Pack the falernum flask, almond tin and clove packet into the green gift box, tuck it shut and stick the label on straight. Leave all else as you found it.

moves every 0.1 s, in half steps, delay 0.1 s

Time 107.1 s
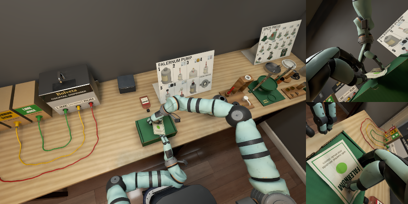C560 R514706336500600500403500477039t512514605i518566605m503566605e591629311 L522698310470550581520587454018t513476605i517446605m504446605e465693253

Rt499497499 L487506506495518518500
L486508508495522521500
Rm501508502 L484508509494522523500
L486508508493522522500
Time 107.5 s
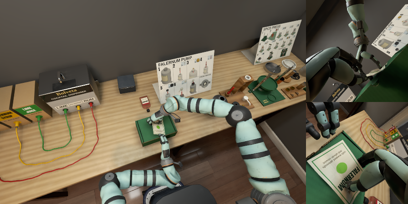C560 R513706336500600500403500477040t512513604i518566605m503565605e591629311 L520700311474548583502587450018t513476605i517446605m504446605e459685256

L489506508495518518500
Rt499498501 L491504511496512512500
L493502517497506507500
L495500521
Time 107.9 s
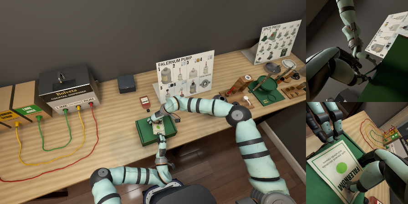C560 R513706336499600500403499477040t513513604i518566605m504565605e592629311 L518702313478548585483584449018t513476605i517446605m504446605e454673259

Rm500509503 L497500524
L499500523
L503500518
L508498511
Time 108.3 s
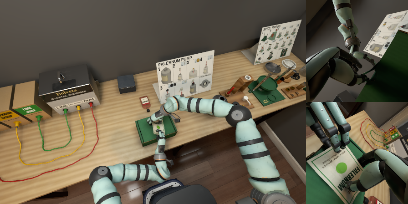C560 R513706336500600500403500477040t513513604i518566605m504565605e591629311 L517702318478548585482584448018t513476605i517446605m504446605e454671261

L506498505
hold
hold
Lt499496500i500502500m500502500
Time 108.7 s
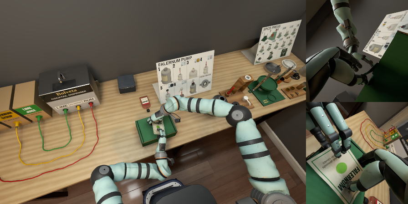C560 R514706336499600500403499477040t513513604i518566605m504565605e591629311 L518702320478548585482584448018t513476605i517446605m504446605e455671262

Rm500510502 Lt499494500i500505500m500504500
Lm500504500
Lt500494500i500505500m500505500
Lt500494500i500505500m500505500
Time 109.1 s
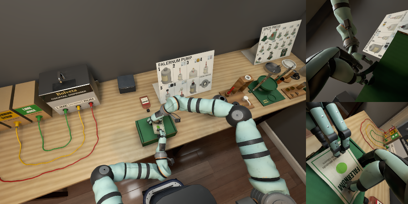C560 R514706336499600500403500477040t512513604i518566605m503565605e591629311 L518702320478548585482584448009t512471605i517450605m504449605e455671262

Lt500494500i500505500m500505500
Lt500494500i500505500m500505500
Li500505500m500505500
Lt501492497i500505498m500502499
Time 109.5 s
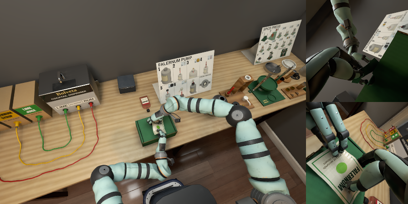C560 R514706336500600500403500477040t512513604i518566605m503566605e591629311 L518702320478548585482584448000t512466605i517455606m504455606e455671262

Lt503479490i499513493m500505496
Lt505469481i498519488m500508494
Lt504471483i498519489
R499516498 Lt503475486m501505498
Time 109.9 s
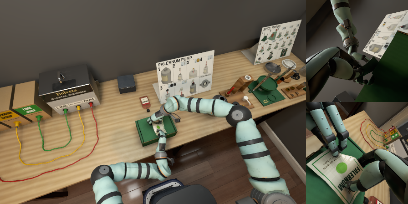C560 R514706336499600500403500477040t513513604i518566605m503566605e591629311 L518702320478548585482584448000t514460603i518455605m503460602e455671262

R499508498 Lt503475485i497523487m501503499
R500498497t500497500m500510502 L498498497t503472482i497525485m501504498
R499486498 L498498494t503470480i496526484
R498476497 Lt502476486i497522488m500502499
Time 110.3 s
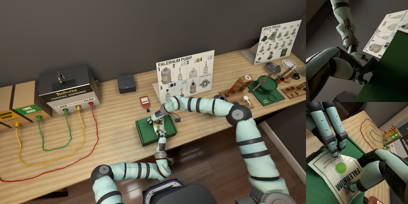C560 R514705336500600500403500477045t512511605i518566605m503572607e592629311 L518702320478548585482584448000t513460603i518455605m504460602e455671261

R499464496t500501500m500496499 Lt502480489i498520490m500501500
R499458496t500502500m500492498
R498460497m500492498
R498464497t500502500m500495499
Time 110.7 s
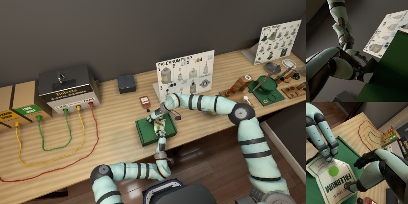C560 R513698336500600500403500477043t512512605i518566605m503569606e592624310 L518702319478548585482584448000t513460603i518455605m504459603e455671261

R499478498
R499490498
hold
hold
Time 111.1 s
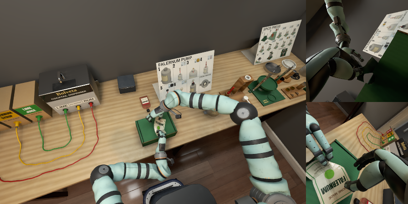C560 R512694336500600500403500477040t513513605i518566605m504566605e592621309 L518702319478548585482584448000t513460603i518455605m504459603e455671261

hold
hold
R502500499 L502496496e503494505
L504496495
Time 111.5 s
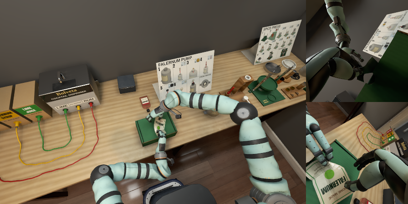C560 R513694336500600500403500477040t513513605i518566605m504566605e592621309 L518702319478548585482584448000t513460603i518455605m504459603e455671261

hold
hold
hold
R517486500500500503500t500504500i500496501m500495500
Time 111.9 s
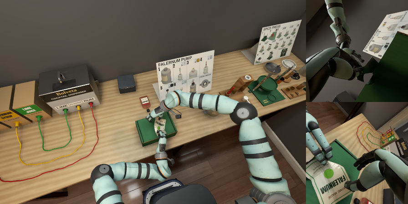C560 R513694336500600500403500477040t513513605i518566605m504566605e592622309 L519702319478548585482584448000t513460603i518455605m504459603e456671262

R536476502499500508500
R550482502497500519500t500504500i500496500m500495500
R562496498493500529500t500504500i500494500m500495500 Lt502480489i498521489m499500500
R569506498491498533500t500504500i500494500m500495500
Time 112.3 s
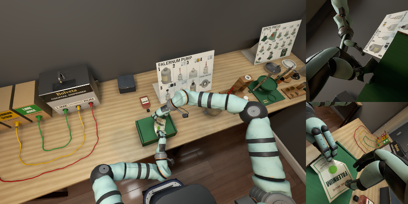C560 R520691336489599498403489477032t513517605i518561605m504561605e602621310 L518702319478548585482584448000t513460603i518455605m504459603e456671262

R569510498491498536500t500504500i500495500m500495500
R555522496491500533500t500505500i500494500m500495500
R540534494493500529500t500505500i500494500m500495500
R525540494494500523500t500505500i500494500m500495500
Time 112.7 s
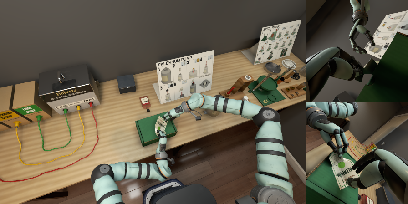C560 R533695336465593492409464478021t513521605i518555606m504555605e624634311 L519702319478548585482584448000t512460603i518457605m503458603e455671262

R515540494495500518500t500505500i500494500m500495500 L498498497
R507534495497500509500t500505500i500494500m500495500
R502524496498500504500t500505500i500494500m500495500
R500518497t500505500i500493500m500495500
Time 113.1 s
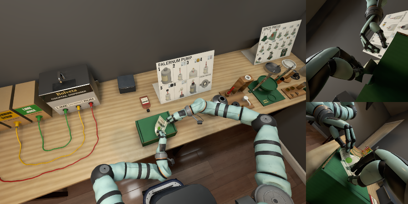C560 R536704336454588489414453479007t513528605i518547606m504548605e630647309 L519702319478548585482584448000t512460603i518457605m503458603e455671262

R498516497t500505500m500495500
R498510497t499504500m500495500
Rt499502501
Rt500502501
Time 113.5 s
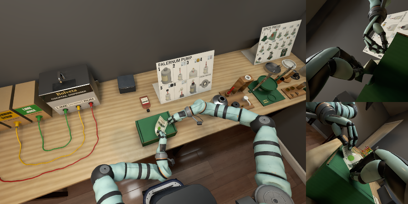C560 R537706336454588489414453479000t513536604i518544606m504543606e630649309 L519702319478548585482584448000t512460603i518457605m503458603e456671262

Rt501506498i499492497m500496498
R495506496t502517492i498484493m500493496 L497496500
Rt503523488i498480491m501491495 L495490506
Rt505531480i497474485m501489493 L494482512
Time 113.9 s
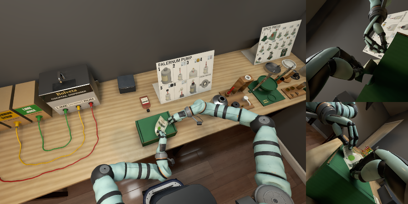C560 R536706336454588489414453479000t513539603i519543606m503540604e630649309 L519702319478548585482584448000t512460603i518457605m503458603e455671262

Rt506530480 L493478515
Rt505527482i497477487 L495476513
Rt506529480i497478486 L495476513
L496478515t504480490i498519489m501503499
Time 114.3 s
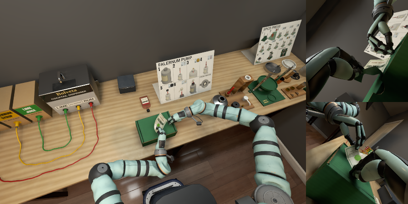C560 R536706335454588489414453479000t512541602i518539604m504540604e630649309 L517697323478548585482584448000t511460603i518457605m503458604e454666263

L496478515e501474509
Ri497479487 L498476514
L498476514
Rt505525483i498481489m500491495 L498478511
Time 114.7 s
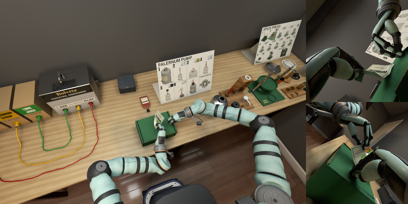C560 R536706335454588489414453479000t512542602i518539604m504540604e630649309 L517693327478548585482584448000t511461603i518458605m503458604e454662264

Rt503519489i499486493m500493497 L499486506
Rt502511493i499490496m499496499
Rt501504497i501496499m499499501 L499496498
Rt501496500i504501501m500502502
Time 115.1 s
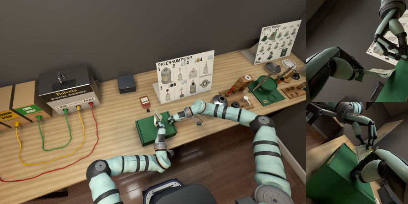C560 R536706335454588489414453479000t509540602i515539604m502540604e630649309 L517691328478548585482584448000t511461603i518458605m503458604e454660264

Rt501497499i505502501
Rm499502501
Ri501501500 L497498500
Rt499498500
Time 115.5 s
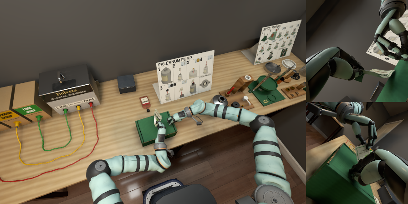C560 R536706335454588489414453479000t511538601i520541605m502540604e630649309 L517691328478548585482584448000t511461603i518458604m503458604e454660264

Lt505480490i498519489
hold
L499498498
hold
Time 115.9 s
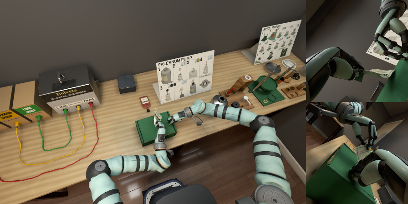C560 R536706335454588489414453479000t511536601i520539605m502540604e630649309 L516691328478548585482584448000t512461603i518458604m503458604e454660264

R500494500t499497501i501505502m500504502 L498496497500498497500
R504484502t499488502i502512503m499512503 L498492497501494492500
R507474503t500479502i502522504m499518502 L499486498503488483500
R507468503t501479501i500524501m500521500 L500482497507484478500
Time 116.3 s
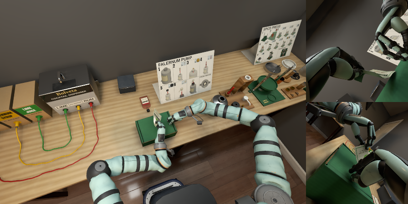C560 R537704336454588489414453479010t510527603i521548607m501550607e630647309 L516690328477549584491585448000t512461603i518458604m503458604e454664264

R506466505502500496500i499515500m501515499 L501480494509482474500t506478488i498520487e517544496
R502470510501500492500t501493500i499510498m502508499 L499480496509480472500t506475486i498522486m501505498e521544495
R496478515502500489500i498504498 L498482497509480472500t507472482i498524484m501506497
R489486520504498485500t501500501 L496486498509480474500t507475485i498522486m500505497
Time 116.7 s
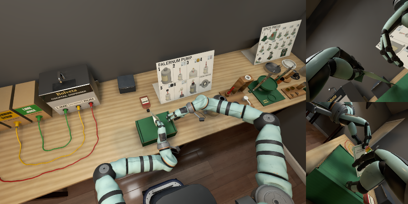C560 R538698339459591490412458479039t511513603i520564607m503565606e629641310 L516686328475549584516587454000t512461603i518458604m504457604e459674262

R488490521505500482500 L498490497509480474500t507472483i498524485m500506497
R489490522505500482500m500500499 L498492497509480472500t508471481i498524483m500507496
R488492521506500481500t501501501i499500500m501500499 L499492496509480472500
R488492521505500479500 L499492496509480474500
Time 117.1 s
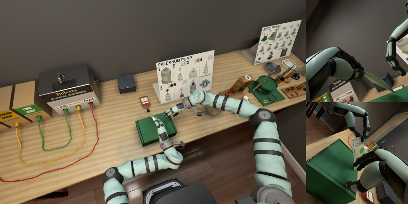C560 R536697345472596493407471477039t512513604i518565606m503565605e621636312 L516685328473549583541584464000t511461603i518459604m504457604e466686259

R486492522505500479500 L499492496509480474500i498524484e548550481
R486492522506502481500 L498494497508480473500e553552478
R488494521505500482500 L498494497508480473500
R488494521505500482500 L498492497511480473500
